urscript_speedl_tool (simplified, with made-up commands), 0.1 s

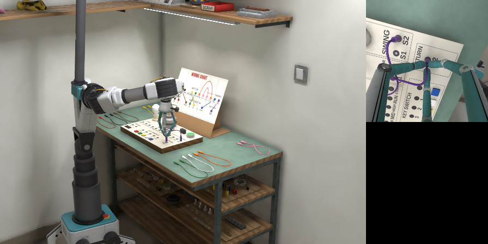R -97 1034 2646, 0 100 0, -93 0 -37, 6, tips 0 -9 199, 8 5 199, -8 5 199. Base. Camera 1935, 0 34 94, 100 0 0

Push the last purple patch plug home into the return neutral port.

speedl(in_tool([0.000, 0.000, 0.000, 0.00, 0.00, 0.00]), a=5)
rq_move(255)
set_thumb([0.000, -0.014, -0.003])
set_index([0.016, 0.012, -0.008])
set_middle([0.000, 0.000, 0.000])
set_base([0.000, 0.000, 0.00])
